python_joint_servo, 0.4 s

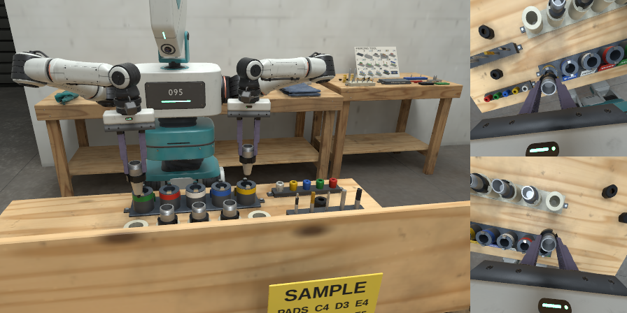R joints 117 32 -101 103 -68 89 -116, 425 -117 195, 1 0 -100, 7 -100 0, 37. L joints 123 58 -102 127 -66 93 -120, 334 223 194, 0 0 -100, -13 -99 0, 37. Torso joints 329. Base. Camera 1347 31 611, -91 14 -39, 14 99 1
right.servo_j([2.034, 0.565, -1.757, 1.802, -1.186, 1.547, -2.019])
right.gripper.move(0.037)
left.servo_j([2.154, 1.006, -1.777, 2.218, -1.157, 1.622, -2.087])
left.gripper.move(0.037)
torso.move(0.329)
base.move(0.000, 0.000, 0.000)

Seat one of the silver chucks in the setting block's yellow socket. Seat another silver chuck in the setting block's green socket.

right.servo_j([2.042, 0.625, -1.695, 1.998, -1.168, 1.560, -2.178])
right.gripper.move(0.027)
left.servo_j([2.165, 1.008, -1.783, 2.226, -1.145, 1.622, -2.086])
left.gripper.move(0.000)
